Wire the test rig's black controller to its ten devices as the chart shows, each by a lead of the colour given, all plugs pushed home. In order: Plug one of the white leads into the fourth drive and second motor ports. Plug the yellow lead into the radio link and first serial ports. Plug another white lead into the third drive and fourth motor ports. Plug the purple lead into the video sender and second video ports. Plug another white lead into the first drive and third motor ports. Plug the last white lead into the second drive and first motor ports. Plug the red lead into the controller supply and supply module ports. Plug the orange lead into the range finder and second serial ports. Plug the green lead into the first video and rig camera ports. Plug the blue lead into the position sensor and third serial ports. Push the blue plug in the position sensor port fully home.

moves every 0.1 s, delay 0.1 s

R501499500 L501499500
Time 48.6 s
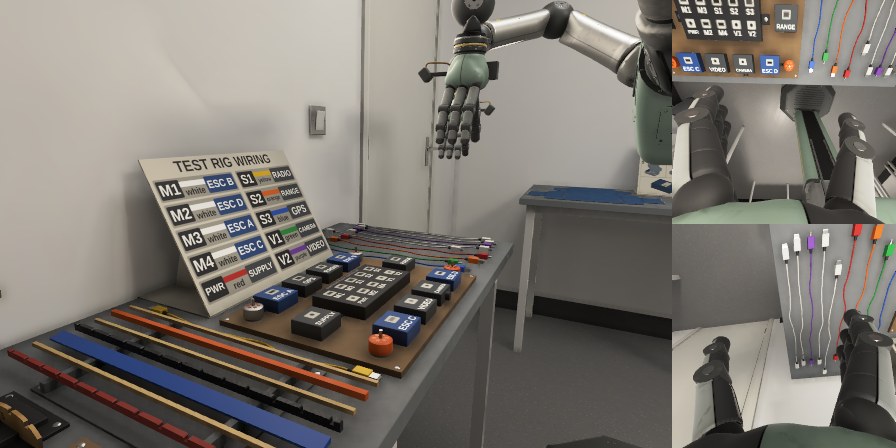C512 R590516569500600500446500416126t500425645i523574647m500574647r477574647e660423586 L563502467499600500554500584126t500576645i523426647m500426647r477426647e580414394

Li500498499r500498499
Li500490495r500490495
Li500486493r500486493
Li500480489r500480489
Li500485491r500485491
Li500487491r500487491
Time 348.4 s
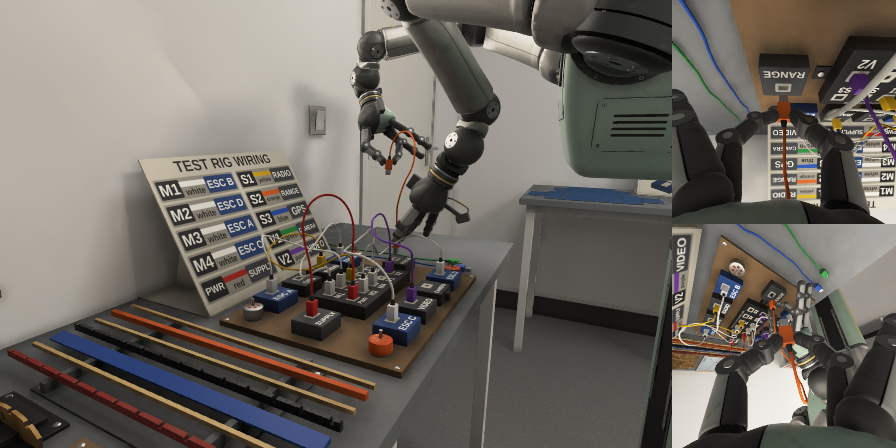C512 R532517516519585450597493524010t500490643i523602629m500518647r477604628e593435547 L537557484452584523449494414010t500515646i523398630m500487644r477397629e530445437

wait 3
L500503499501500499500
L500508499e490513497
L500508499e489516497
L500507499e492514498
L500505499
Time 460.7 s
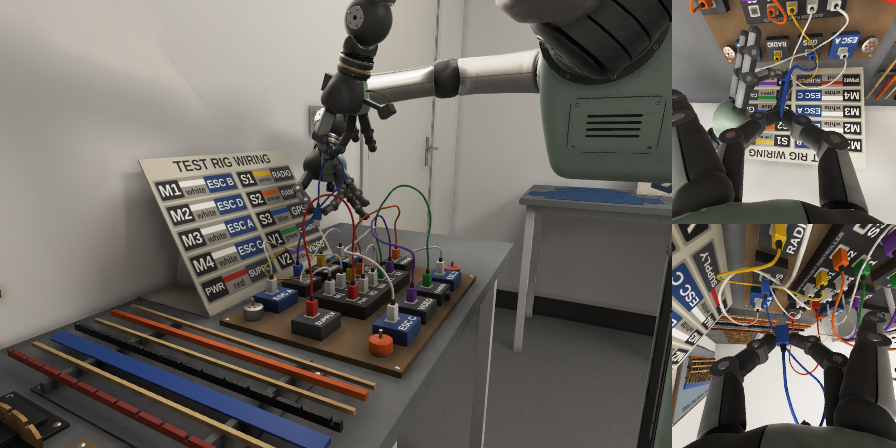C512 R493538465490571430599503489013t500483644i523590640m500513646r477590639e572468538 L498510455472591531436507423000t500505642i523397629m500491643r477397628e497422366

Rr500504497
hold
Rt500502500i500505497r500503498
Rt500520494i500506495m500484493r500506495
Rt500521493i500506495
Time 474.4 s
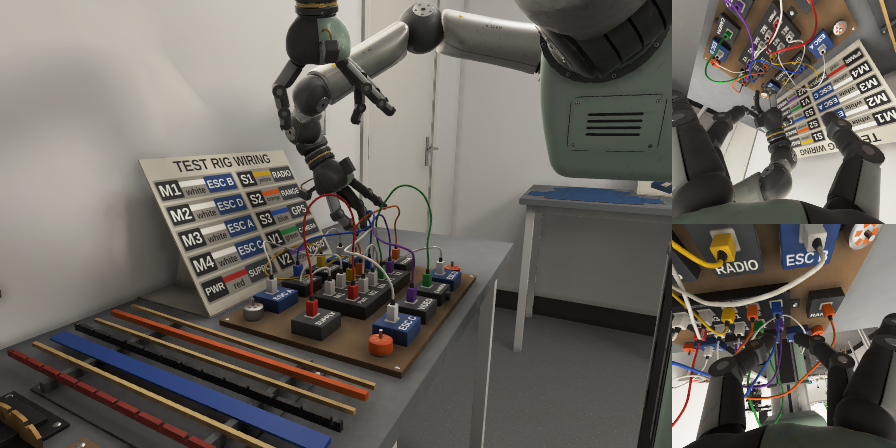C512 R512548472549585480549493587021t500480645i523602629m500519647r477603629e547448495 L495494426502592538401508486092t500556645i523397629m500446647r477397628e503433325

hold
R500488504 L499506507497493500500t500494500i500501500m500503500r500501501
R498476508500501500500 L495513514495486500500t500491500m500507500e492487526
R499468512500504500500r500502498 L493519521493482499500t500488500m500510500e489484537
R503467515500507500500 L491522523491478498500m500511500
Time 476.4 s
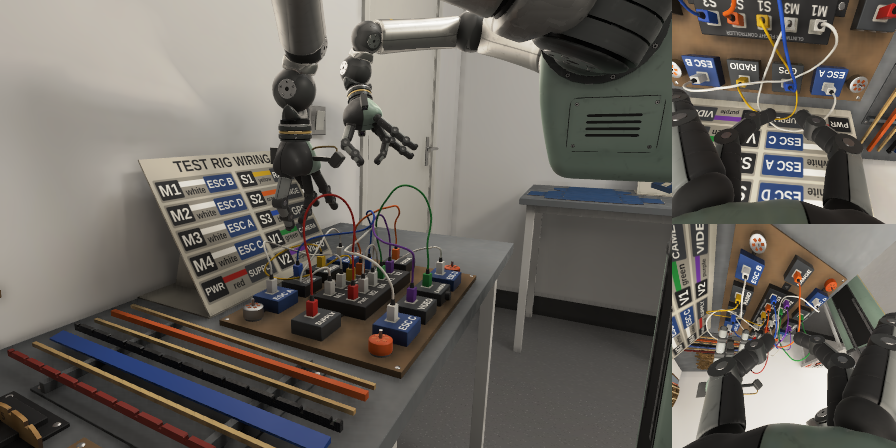C512 R520516500510586450599493508022t500480645i523601630m500519647r477601631e588439542 L482541453499600505450504414020t500522644i523399630m500485645r477398630e488441380

hold
hold
hold
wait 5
R501500498
hold
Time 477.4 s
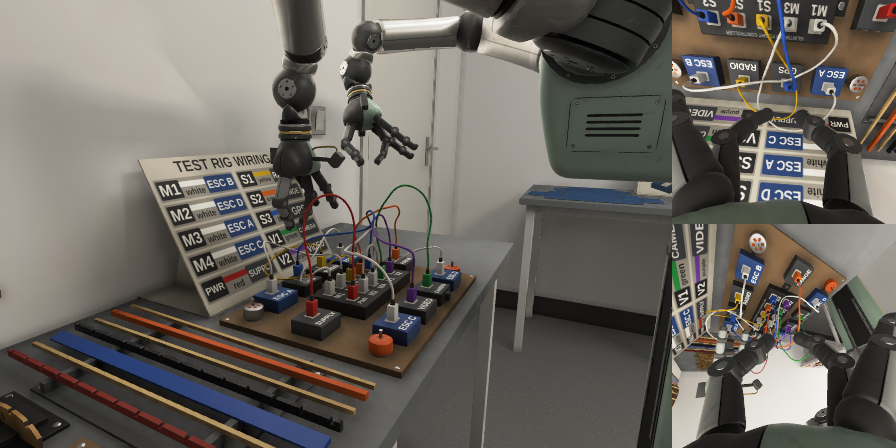C512 R520516500510586450599493508022t500480645i523601630m500519647r477601631e588439542 L482541453499600505450504414024t500522644i523397629m500480646r477398629e488441380

hold
hold
R501499499 L500507498t500503500m500498500
L500516497
L499521496e497510503
L499522496
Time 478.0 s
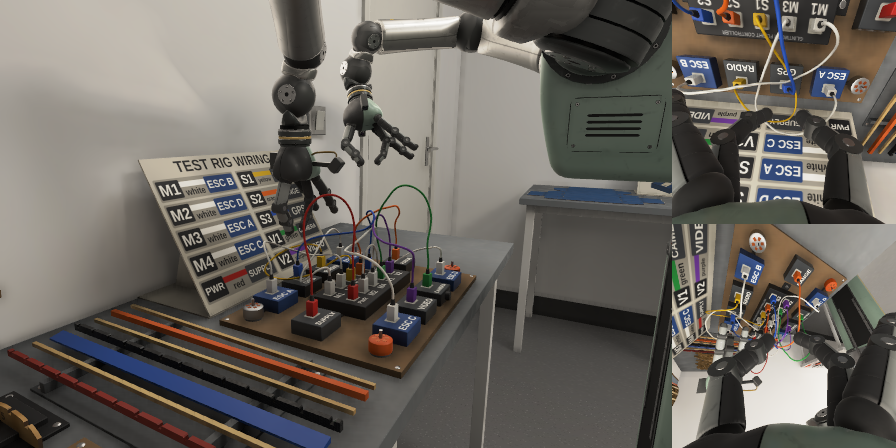C512 R520516500510586450599493508022t500480645i523601630m500519647r477601631e588439542 L482544452499600505450504414027t500523645i523397629m500479646r477398629e487443380

L500520497
L502519498
L502517498
L501515499
L501512499501499500500
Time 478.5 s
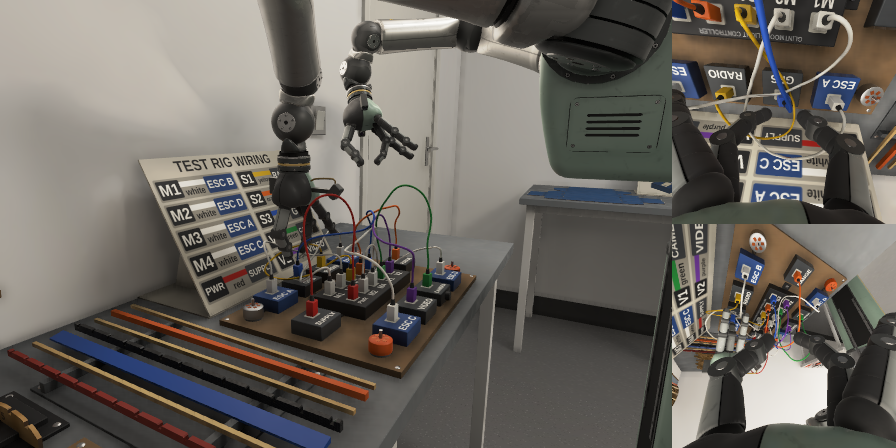C512 R520516500510586450599493508022t500480645i523601630m500519647r477601631e588439542 L481555451499600505450504414029t500525645i523397629m500478646r477398629e486449381

L501510499
L502509499500500500500
L502507500
L501506500
L501505499
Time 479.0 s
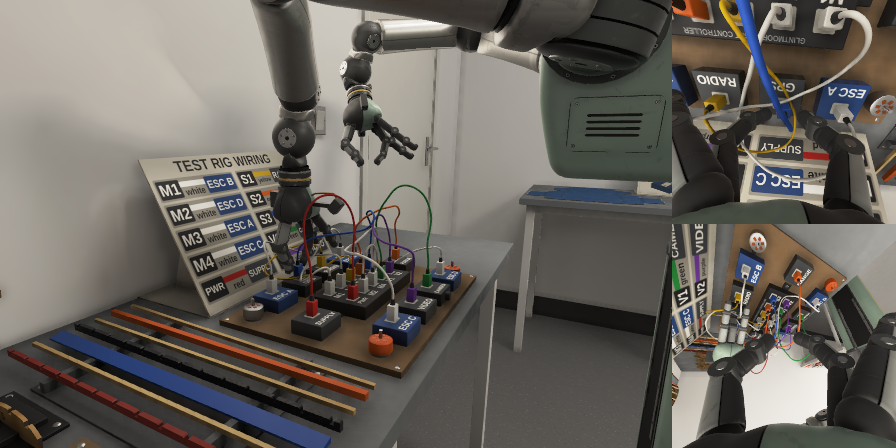C512 R520516500510586450599493508022t500480645i523601630m500519647r477601631e588439542 L482561451499600505450504413029t500525645i523397629m500478646r477398629e485453382

L501503499
hold
hold
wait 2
L502498499t500497500m500503500
Lt500496500m500504500
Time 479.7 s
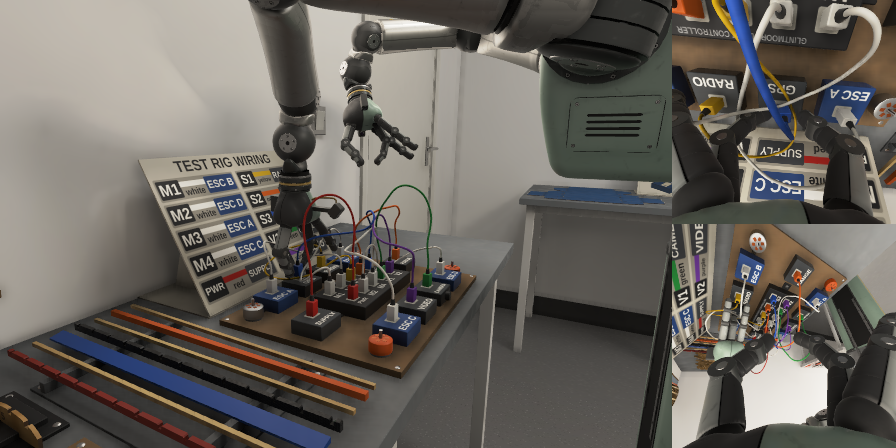C512 R520516500510586450599493508022t500480645i523601630m500519647r477601631e588439542 L482563451499600505450504413029t500525645i523397629m500478646r477398629e485454382

L502498500m500504500
L502499500t500496500m500504500
L502499499t500496500m500503500
Lt500501500m500501500
Lt500494499i500502502m500510497r500502502
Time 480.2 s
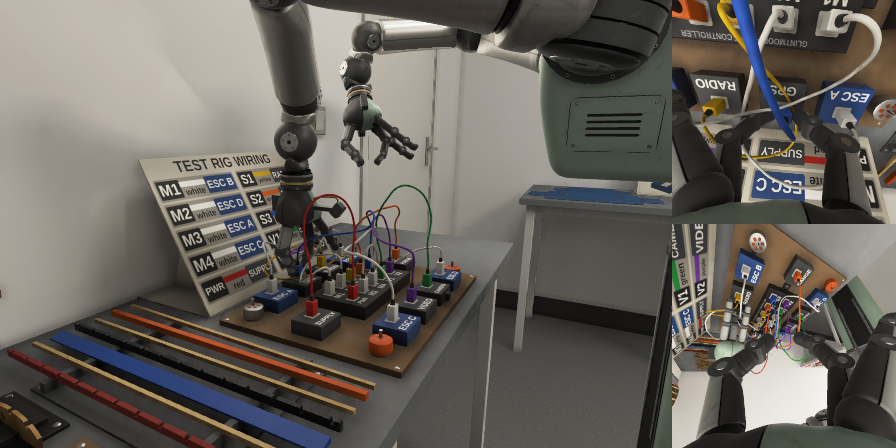C512 R520516500510586450599493508022t500480645i523601630m500519647r477601631e588439542 L482563451499600505450504413018t500519644i523397629m500484646r477398629e485453382

Lt500500501i500499500m500501500r500499500
Lt500498499i500500501m500503499r500499500
Lt500493497i500503502m500511496r500504503
Lt500488495i500506505m500518492r500506505
Lt500489496i500506505m500517493r500508507
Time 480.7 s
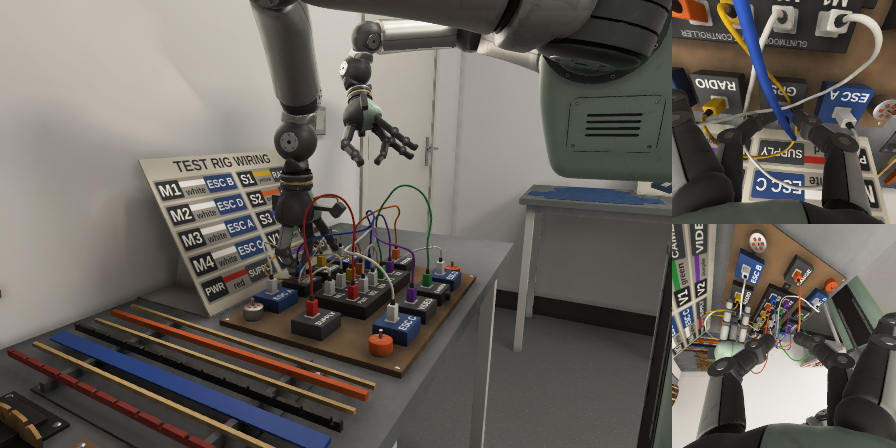C512 R520516500510586450599493508022t500480645i523601630m500519647r477601631e588439542 L482563451499600505450504413013t500517644i523400631m500487645r477401632e485453382

Lt500490497i500506505m500515494r500506504
Lt500486498i500494495m500516493r500494495
Lt500480494
Lr500490492
Lm500518491
